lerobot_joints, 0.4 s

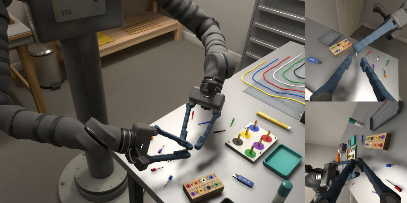R joints 42 19 -51 80 -105 46 4, 629 87 85, 30 88 -37, 29 -45 -84, 7. L joints 35 43 -44 100 -121 58 -41, 602 126 70, 42 -66 -62, -85 -53 0, 30. Camera 1002 -240 640, -68 40 -62, 50 87 1
{"right_j1.pos": 41.9, "right_j2.pos": 19.1, "right_j3.pos": -50.8, "right_j4.pos": 79.9, "right_j5.pos": -104.6, "right_j6.pos": 46.4, "right_j7.pos": 4.0, "right_grip.pos": 6, "left_j1.pos": 35.4, "left_j2.pos": 43.4, "left_j3.pos": -43.9, "left_j4.pos": 99.8, "left_j5.pos": -120.6, "left_j6.pos": 57.6, "left_j7.pos": -41.4, "left_grip.pos": 24}

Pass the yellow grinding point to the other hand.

{"right_j1.pos": 50.5, "right_j2.pos": 19.5, "right_j3.pos": -57.2, "right_j4.pos": 78.8, "right_j5.pos": -114.1, "right_j6.pos": 49.1, "right_j7.pos": 4.6, "right_grip.pos": 5, "left_j1.pos": 31.1, "left_j2.pos": 49.2, "left_j3.pos": -42.1, "left_j4.pos": 107.7, "left_j5.pos": -121.1, "left_j6.pos": 56.7, "left_j7.pos": -37.9, "left_grip.pos": 24}
